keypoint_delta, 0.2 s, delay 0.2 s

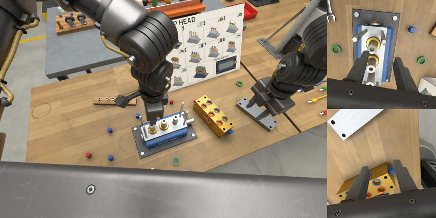R 327 480 266, 0 100 0, 34 0 -94, 44. L -41 463 241, -8 100 -1, -21 0 98, 44. Base. Head 3 60. Camera 620, 0 87 50, 100 0 0

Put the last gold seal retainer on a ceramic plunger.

R500500500 L494503587541499512462499509 B500500500
